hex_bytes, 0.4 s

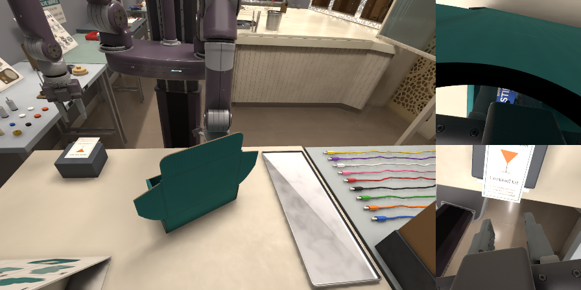R -483 407 615, 0 100 1, -90 0 -44, 42. L 15 510 451, 0 100 1, -85 0 -52, 28. Base. Camera 581, 4 64 77, 100 -6 0

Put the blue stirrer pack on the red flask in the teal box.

7FC7FF7FF8008008008C77FE7FA972800800800FFF800800800
